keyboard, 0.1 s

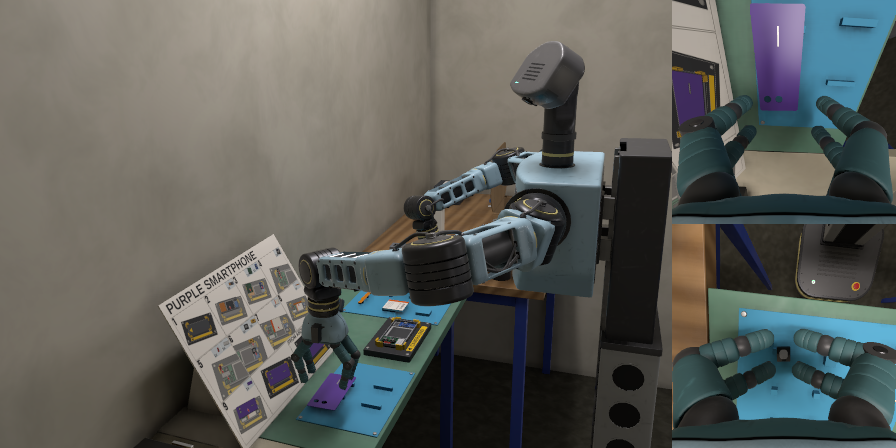R 267 676 1639, 28 95 -9, -29 0 -96, 16, tips 19 -16 109, 19 16 109, -19 15 109, -19 -16 109. L -44 638 1108, 0 100 0, 94 0 -35, 63, tips 19 40 131, 19 -40 131, -19 -40 131, -19 40 131. Base. Camera 1512, -1 29 96, 100 4 0

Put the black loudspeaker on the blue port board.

-
